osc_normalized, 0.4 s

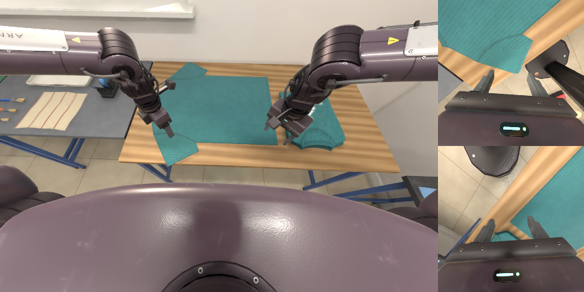R 384 -188 224, 0 0 -100, 70 72 0, 72. L 414 223 194, 0 0 -100, -69 -72 0, 73. Base. Camera 117 3 664, 44 2 -90, 4 -100 0

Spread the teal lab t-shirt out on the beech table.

[0.201, -0.158, -0.324, 0.002, 0.002, -0.397, -0.11, -0.089, 0.030, -0.268, -0.001, -0.008, -0.400, -0.10, 0.000, 0.000, 0.000]
